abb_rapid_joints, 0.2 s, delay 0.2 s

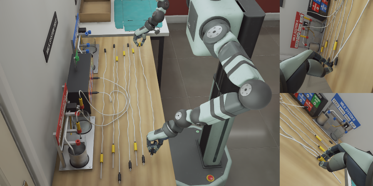R joints 122 56 -25 131 -40 38 -74, 332 -347 73, 4 6 -100, 99 -9 4, 8, tips 13 28 104, 20 49 105, 5 48 106, -8 36 47. L joints 55 99 69 126 -9 31 -123, 326 414 66, 12 32 -94, -95 30 -2, 0, tips 12 -33 104, 14 -52 106, 5 -37 54, -9 -32 49. Torso joints 834. Base. Camera 437 1113 1039, -6 -73 -68, -100 7 1
T_ROB_R: MoveAbsJ [122.5,55.7,-24.7,131.0,-39.9,38.4,-74.5], vmax, fine, tool0;
T_ROB_R: g_MoveTo 7.7;
T_ROB_R: Set_thumb [12.6,28.2,104.4];
T_ROB_R: Set_index [19.7,48.7,105.3];
T_ROB_R: Set_middle [5.1,48.2,105.6];
T_ROB_R: Set_ring [-8.3,35.7,47.2];
T_ROB_L: MoveAbsJ [55.1,99.5,69.0,126.5,-9.3,31.0,-123.1], vmax, fine, tool0;
T_ROB_L: g_MoveTo 0.0;
T_ROB_L: Set_thumb [12.1,-33.3,104.0];
T_ROB_L: Set_index [13.6,-51.6,106.3];
T_ROB_L: Set_middle [5.2,-36.5,54.2];
T_ROB_L: Set_ring [-8.7,-31.8,49.2];
Set_torso [833.6];
Set_base [0.0,0.0,0.0];

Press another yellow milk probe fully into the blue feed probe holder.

T_ROB_R: MoveAbsJ [134.9,54.1,-31.5,133.5,-44.4,32.1,-62.9], vmax, fine, tool0;
T_ROB_R: g_MoveTo 0.0;
T_ROB_R: Set_thumb [13.9,45.8,98.3];
T_ROB_R: Set_index [18.4,41.3,102.6];
T_ROB_R: Set_middle [4.6,40.1,101.8];
T_ROB_R: Set_ring [-8.3,35.8,47.1];
T_ROB_L: MoveAbsJ [58.3,100.4,82.9,132.6,10.6,27.2,-121.0], vmax, fine, tool0;
T_ROB_L: Set_thumb [15.8,-49.7,97.2];
T_ROB_L: Set_index [15.7,-38.6,102.3];
T_ROB_L: Set_middle [5.1,-36.5,54.1];
T_ROB_L: Set_ring [-8.7,-31.7,49.2];
Set_torso [836.1];
